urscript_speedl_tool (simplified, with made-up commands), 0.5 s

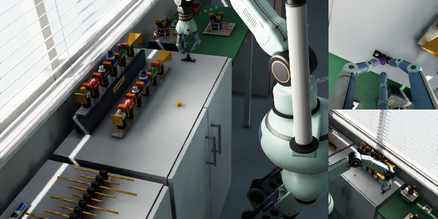R 27 943 1782, 0 100 -1, -93 1 36, 32, tips 0 -24 146, 21 12 147, -21 12 146. Base. Camera 1002, -5 58 81, 100 9 0

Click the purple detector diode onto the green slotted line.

speedl(in_tool([0.002, -0.002, 0.030, 0.00, 0.00, 0.00]), a=5)
rq_move(216)
set_thumb([0.000, 0.011, 0.001])
set_index([-0.010, -0.006, 0.000])
set_middle([0.009, -0.006, 0.000])
set_base([0.000, 0.000, 0.000])
